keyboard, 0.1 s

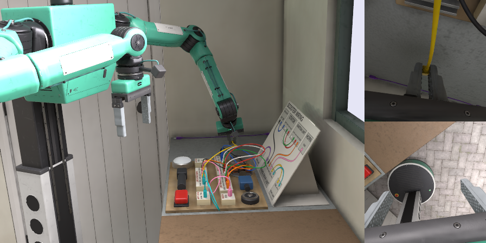R -136 296 1027, 0 100 0, -43 0 -90, 110. L 191 607 1775, 15 85 51, -99 15 5, 11. Base. Camera 671, -1 27 96, 100 5 0

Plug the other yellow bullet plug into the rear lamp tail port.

L> a3 r19 s11 k4 q7 l3 x11
